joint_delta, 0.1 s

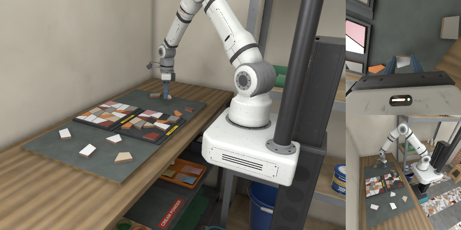R joints 27 41 104 0 35 -54, 537 -245 76, 0 0 -100, 46 -89 0, 40. Torso joints 591. Base. Camera -115 985 573, 41 -82 -40, -89 -46 4

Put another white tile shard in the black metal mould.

R437479548500474438493 B500500500
